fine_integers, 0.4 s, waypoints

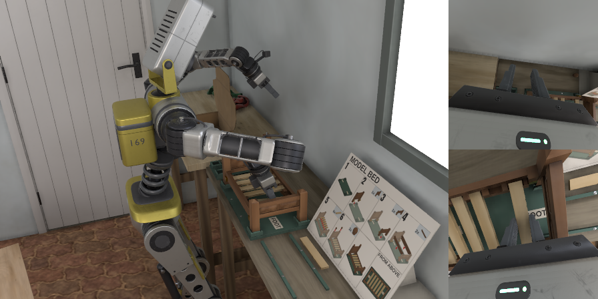R 348 -130 73, 31 0 -95, 0 -100 0, 25. L 501 229 316, 64 -5 -77, -9 -100 0, 33. Base. Camera -134 -1393 933, 22 87 -44, 96 -28 -6
34839,-13040,7250,30999,-36,4863,2472,50146,22907,31572,29232,-1292,10630,3273,0,0,0

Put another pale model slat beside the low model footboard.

35125,-13049,6329,30809,-19,5907,0,50145,22902,31566,29234,-1294,10629,3273,-16,-2,2
